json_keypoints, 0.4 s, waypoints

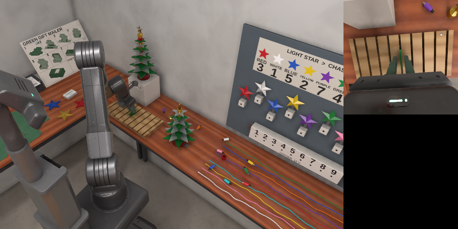R 516 233 59, 30 -5 -95, -15 -99 0, 20. Base. Camera -365 -581 1112, 62 39 -68, 53 -85 0
{"arm": {"points": [480.1, 238.7, 172.9, 519.3, 252.8, 58.7, 513.6, 213.7, 58.7]}, "base": [0.0, 0.0, 0.000]}

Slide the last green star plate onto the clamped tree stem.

{"arm": {"points": [480.2, 238.3, 172.9, 518.1, 242.9, 58.7, 515.2, 223.1, 58.6]}, "base": [-0.2, 0.2, 0.000]}
